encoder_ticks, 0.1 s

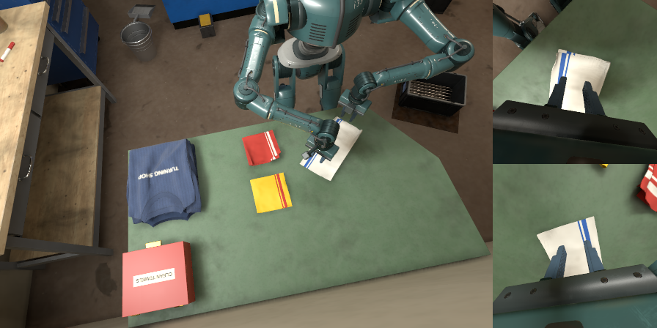R joints 79 29 -92 86 81 -82 -73, 501 -121 893, 1 0 -100, -76 -65 -1, 33. L joints 79 27 -97 117 75 -83 42, 344 54 895, 1 -1 -100, 75 66 0, 31. Torso joints 422. Base. Camera 875 -401 1843, -39 -1 -92, 17 98 -8
2948,2380,1004,3029,2967,1115,1217,33,2947,2359,943,3380,2903,1098,2529,31,422,0,0,2048

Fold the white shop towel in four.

2946,2405,1003,3078,2969,1122,1337,33,2957,2375,941,3349,2914,1119,2385,34,422,0,0,2048
